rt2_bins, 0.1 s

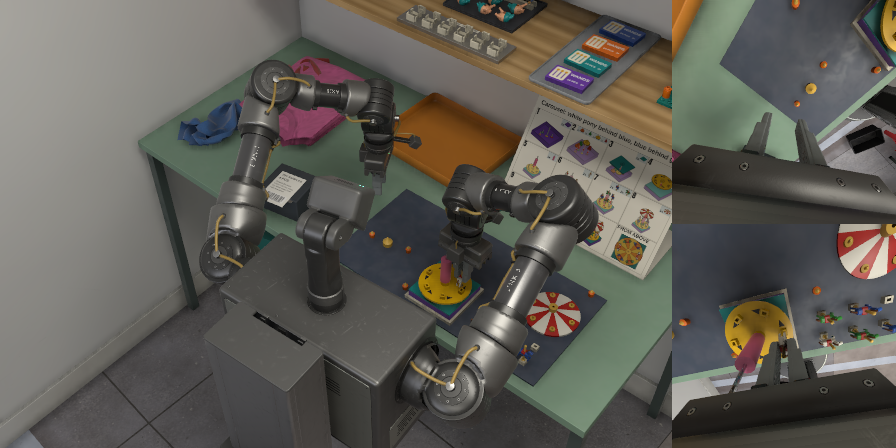R 473 -35 115, 0 0 -100, -8 -100 0, 11. L 571 265 158, 0 0 -100, -92 -39 0, 34. Base. Camera -653 -635 1566, 53 46 -71, 61 -79 -5

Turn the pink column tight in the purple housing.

0 129 128 124 128 128 128 239 128 128 128 128 128 128 177 128 128 128
